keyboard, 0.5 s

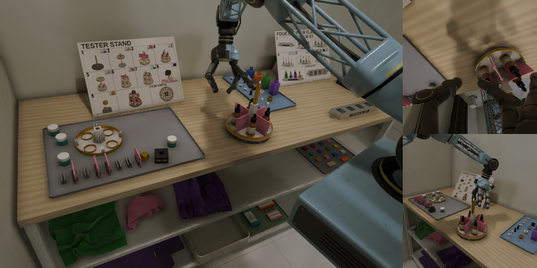R 143 526 1033, 5 93 -36, 100 -4 3, 33, tips 0 -29 175, 30 124 157, 0 27 178, -30 125 157. Camera 684, 6 60 80, 99 -10 0

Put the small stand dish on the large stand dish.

> a125 f11 s61 i5 q7
